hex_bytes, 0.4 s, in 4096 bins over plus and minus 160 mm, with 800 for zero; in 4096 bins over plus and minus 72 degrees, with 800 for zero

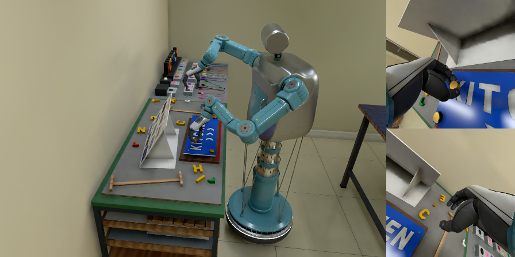R 9 724 1757, 1 100 0, -99 1 13, 43, tips 15 18 124, 24 76 125, 6 75 125. L 34 896 1422, 1 100 0, 77 0 64, 19, tips 15 -27 124, 24 -62 125, 7 -62 125. Base. Camera 1820, 1 50 86, 100 -2 0

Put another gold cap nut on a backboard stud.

7FB9FDAAC80180363D8D380080080080080080080080080078D5528A67FD8076BEF41800800800800800800800800800800800800
